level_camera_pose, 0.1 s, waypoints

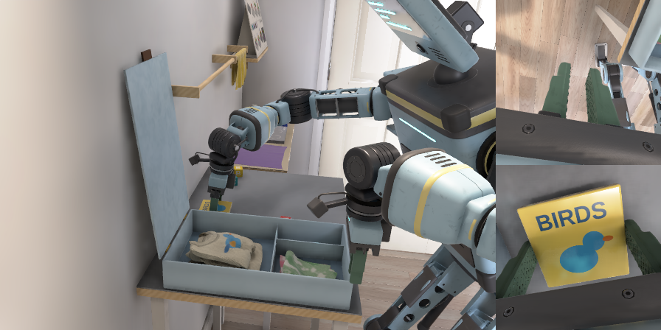R -75 612 1148, -12 99 1, 9 0 100, 89. L 210 469 650, 0 100 0, 15 0 99, 18. Base. Camera 648, 1 38 92, 100 -4 0
R481653537488599501509500600089 L553617413500600500515500599018 B500500500

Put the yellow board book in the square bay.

R482652537488599501509500600080 B500501500
